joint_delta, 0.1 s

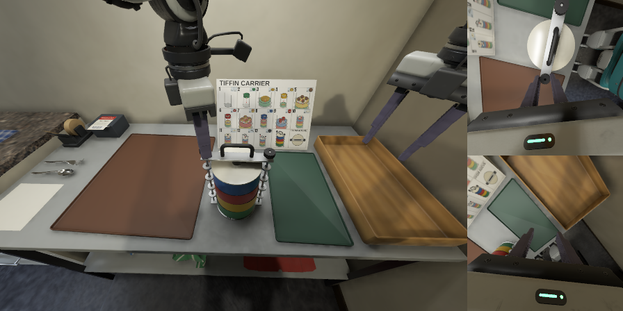R joints 119 64 -94 102 -72 109 -86, 411 -340 273, 0 0 -100, -80 -60 0, 60. L joints 145 11 -132 95 -35 70 160, 426 68 252, 0 0 -100, -95 -31 0, 27. Torso joints 380. Base. Head 0 45. Camera 151 -1 502, 71 0 -71, 0 -100 0

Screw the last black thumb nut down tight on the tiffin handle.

L459533559500439533273495 B500500500
